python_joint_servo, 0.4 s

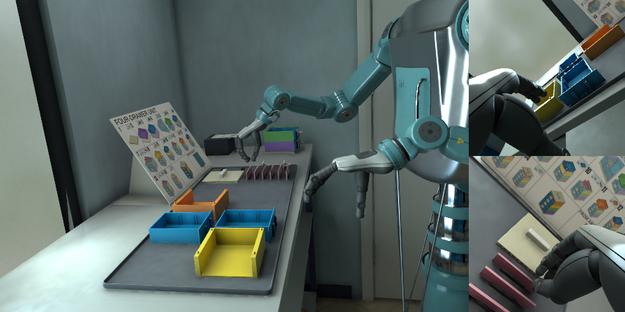R joints 36 33 -30 99 19 -81 41, 555 -270 867, -1 0 -100, 98 -20 -1, 5, tips 16 37 123, 21 56 125, 4 58 124. L joints -22 20 -5 141 -7 -51 24, 388 243 883, 42 0 -91, -91 0 -42, 96, tips 15 12 123, 21 -106 124, 4 -106 125. Torso joints 316. Base. Camera 550 993 1184, 5 -97 -23, -100 -2 -9
right.servo_j([0.628, 0.572, -0.527, 1.736, 0.327, -1.407, 0.724])
right.gripper.move(0.005)
right.move_thumb(0.016, 0.037, 0.123)
right.move_index(0.021, 0.056, 0.125)
right.move_middle(0.004, 0.058, 0.124)
left.servo_j([-0.379, 0.346, -0.087, 2.458, -0.120, -0.886, 0.420])
left.gripper.move(0.096)
left.move_thumb(0.015, 0.012, 0.123)
left.move_index(0.021, -0.106, 0.124)
left.move_middle(0.004, -0.106, 0.125)
torso.move(0.316)
base.move(0.000, 0.000, 0.000)

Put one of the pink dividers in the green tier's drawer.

right.servo_j([0.656, 0.513, -0.562, 1.685, 0.274, -1.385, 0.733])
right.gripper.move(0.009)
right.move_thumb(0.016, 0.035, 0.124)
right.move_index(0.021, 0.059, 0.126)
right.move_middle(0.004, 0.059, 0.125)
left.servo_j([-0.379, 0.348, -0.086, 2.457, -0.118, -0.884, 0.420])
